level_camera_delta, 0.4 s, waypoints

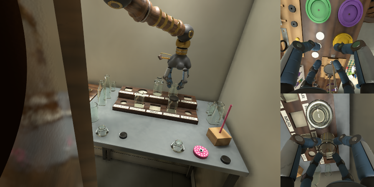R 229 358 818, 0 100 0, 91 0 41, 53, tips 0 -36 178, 37 0 178, 0 36 178, -35 0 178. L -497 326 710, 0 100 0, 65 0 -76, 59, tips 0 39 179, 40 0 179, 0 -39 179, -39 0 179. Base. Camera 493, 3 47 88, 100 -7 0

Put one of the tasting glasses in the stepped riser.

R527466490500497500507t500497501i503500500m500504500r495500500 L500500500t500500500i500500500m500500500r500500500 B500500500
